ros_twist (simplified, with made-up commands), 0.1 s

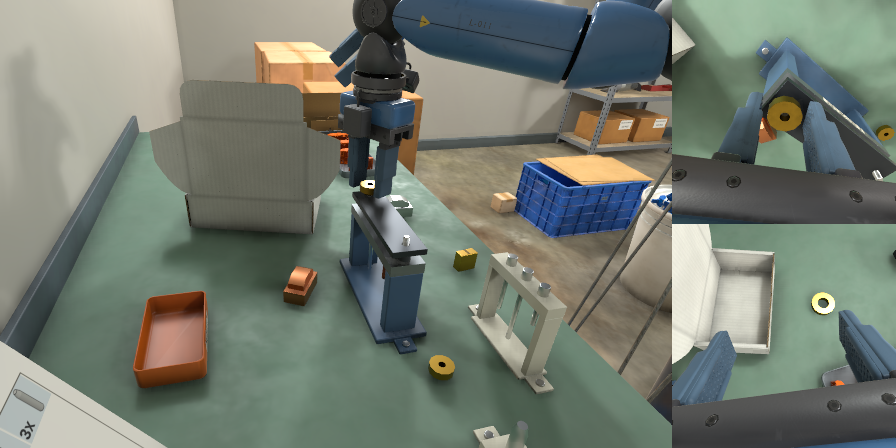R 608 -298 267, 72 -6 -69, 8 -98 17, 94. L 572 -27 152, 0 0 -100, -66 75 0, 39. Base. Camera 646 540 399, -4 -87 -49, -100 3 3

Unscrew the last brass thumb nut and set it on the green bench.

right_twist: {linear: {x: 0.000, y: 0.000, z: 0.000}, angular: {x: 0.00, y: 0.00, z: 0.00}}
right_gripper: {position: 0.094}
left_twist: {linear: {x: 0.001, y: 0.000, z: 0.004}, angular: {x: -0.01, y: 0.01, z: -2.01}}
left_gripper: {position: 0.039}
cmd_vel: {linear: {x: 0.000, y: 0.000}, angular: {z: 0.00}}
